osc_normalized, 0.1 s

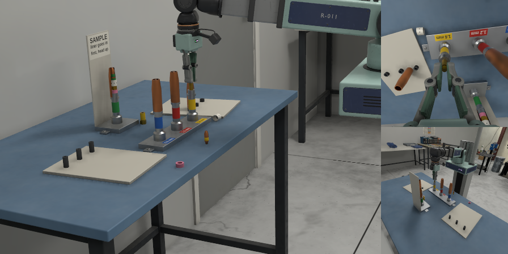R 604 166 988, 0 0 -100, 10 99 0, 8. Camera -205 1782 1388, 43 -85 -29, -90 -44 -5

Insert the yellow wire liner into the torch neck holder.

[0.000, 0.000, 0.000, 0.000, 0.000, 0.000, 0.55]
